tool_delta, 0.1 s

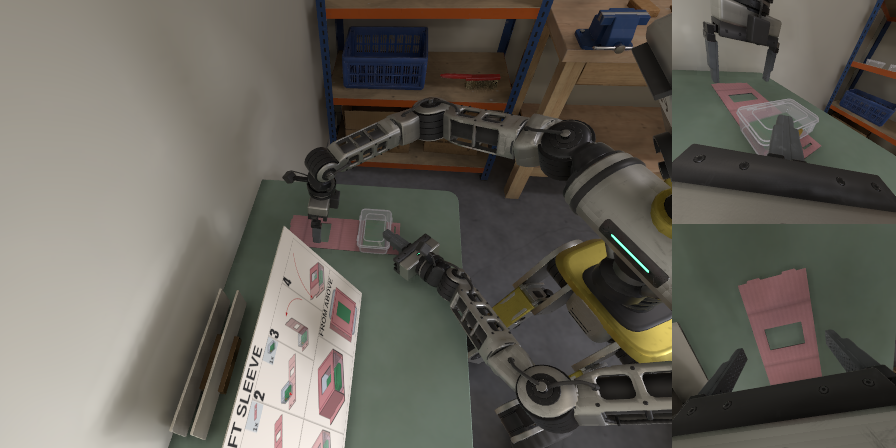R -93 799 609, -11 99 2, 14 0 99, 110. L 82 803 555, -63 12 76, 77 0 64, 0. Base. Camera 1658, -5 80 60, 100 7 0

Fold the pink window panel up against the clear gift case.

R498501522 L489498500500497500501 B500500500
